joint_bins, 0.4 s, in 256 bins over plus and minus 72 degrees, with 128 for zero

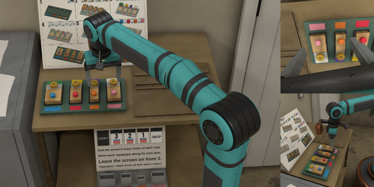R joints -18 -5 102 0 83 26, 583 164 130, 0 0 -100, 15 99 0, 92. Camera -591 485 1211, 68 -26 -69, -37 -93 -1

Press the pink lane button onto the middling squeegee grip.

120 128 119 128 137 147 255
